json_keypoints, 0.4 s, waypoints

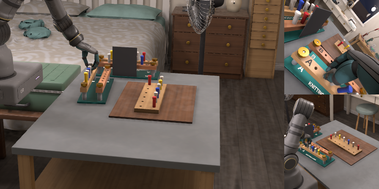R 355 259 89, 1 0 -100, 100 9 1, 2, tips 13 31 104, 17 46 104, 3 47 105. Base. Camera 834 -1588 662, -13 93 -34, 99 15 2
{"arm": {"points": [353.5, 259.5, 209.0, 343.4, 258.3, 88.9, 365.7, 260.4, 89.1], "thumb": [13.2, 31.3, 104.1], "index": [17.1, 45.6, 104.3], "middle": [3.2, 47.0, 104.8]}, "base": [0.0, 0.0, 0.000]}

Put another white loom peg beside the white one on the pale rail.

{"arm": {"points": [353.5, 259.0, 204.5, 343.1, 257.7, 84.5, 363.9, 259.6, 84.5], "thumb": [13.3, 30.3, 103.9], "index": [17.2, 46.6, 104.3], "middle": [3.1, 48.1, 104.9]}, "base": [-0.1, 0.0, 0.000]}
